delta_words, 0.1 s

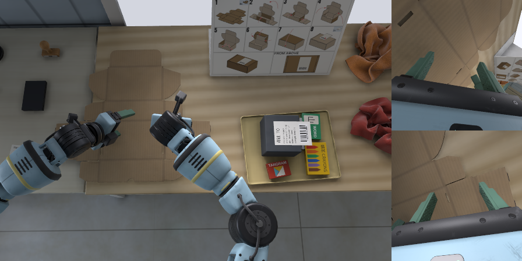R -73 955 297, 0 92 38, 99 5 -12, 86. L -232 956 289, 43 78 46, 57 -63 52, 87. Base. Camera 1023, 0 96 27, 100 0 0

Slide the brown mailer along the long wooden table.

R right 1 down 12 away 1 tipaway 0 close 33 L down 13 away 1 tipaway 0 close 33 B500500500
